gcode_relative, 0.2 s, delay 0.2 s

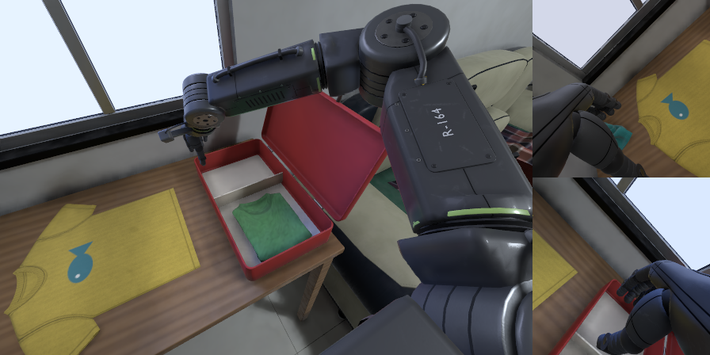R 598 -99 262, 0 0 -100, 100 9 0, 50, tips 13 8 105, 18 71 105, 3 71 105, -11 71 102, -23 73 91. L 436 353 349, 0 0 -100, -100 0 0, 81, tips 13 10 103, 18 -89 104, 3 -90 105, -11 -90 102, -24 -88 86. Base. Head -28 45. Camera 124 -38 630, 62 -33 -71, -47 -88 0

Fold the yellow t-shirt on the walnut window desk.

T1 G91 G1 X1.9 Y2.6 Z-0.9 A-0.1 B0.1 C0.0 S50.0
T2 G91 G1 X2.2 Y2.7 Z-1.7 A-0.1 B0.1 C0.0 S80.6
M100 (base) 27.0 33.7 0.0
